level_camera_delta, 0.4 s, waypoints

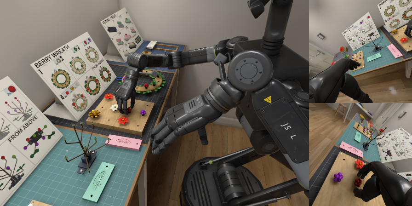R -109 587 725, 0 100 0, -51 0 -86, 34, tips 15 22 124, 24 72 126, 7 71 125, -10 40 66, -21 40 59. L 67 362 328, 0 100 0, 100 0 4, 96, tips 15 12 123, 21 -106 124, 4 -106 125, -13 -107 122, -28 -104 102. Base. Camera 633, 1 61 80, 100 -2 0

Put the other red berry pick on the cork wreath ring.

R500500500500500500488t499507500i500492499m500494500r500500499l500500500 L500500501500500500500 B499500500
